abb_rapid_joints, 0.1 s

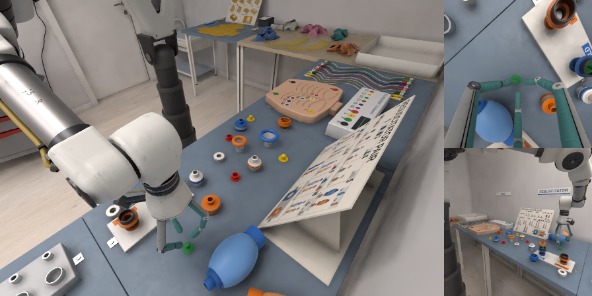R joints 83 54 -115 60 -78 62 74, 581 -440 56, -1 1 -100, -34 94 1, 26, tips 0 -19 199, 17 10 199, -17 10 199. Torso joints 472. Base. Camera 824 -538 540, -52 54 -67, 76 65 -6
MoveAbsJ [82.6,53.6,-114.6,59.9,-77.5,61.8,74.1], vmax, fine, tool0;
g_MoveTo 26.1;
Set_thumb [0.0,-19.5,199.1];
Set_index [16.7,9.8,199.1];
Set_middle [-16.9,9.8,199.2];
Set_torso [471.8];
Set_base [0.0,0.0,0.0];

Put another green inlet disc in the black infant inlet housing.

MoveAbsJ [80.6,52.2,-114.2,57.3,-77.0,60.1,73.0], vmax, fine, tool0;
g_MoveTo 25.9;
Set_thumb [0.0,-19.5,199.0];
Set_index [16.8,9.8,199.0];
Set_middle [-16.9,9.1,199.1];
Set_base [0.1,0.0,0.0];
